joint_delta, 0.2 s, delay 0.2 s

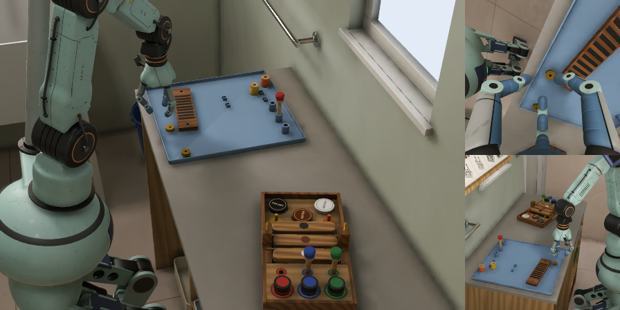R joints -41 -3 130 -11 45 53, 239 206 88, 1 -1 -100, 100 -8 1, 44, tips 0 -30 146, 26 15 147, -26 15 147. Torso joints 164. Base. Camera -55 -1416 1189, 24 75 -61, 95 -30 0

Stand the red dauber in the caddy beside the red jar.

R451584488480433544499t500501500i499501500m500500500 B500500500
